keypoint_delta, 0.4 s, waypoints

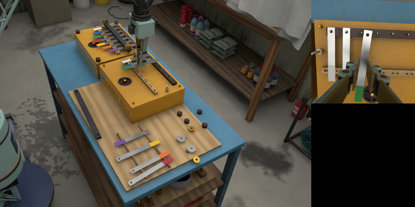R -44 892 1270, 0 100 -1, 43 -1 -90, 20. Base. Camera 1072, 2 68 73, 100 -3 0

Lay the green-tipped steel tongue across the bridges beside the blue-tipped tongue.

R502511508501499494499500512 B500500500
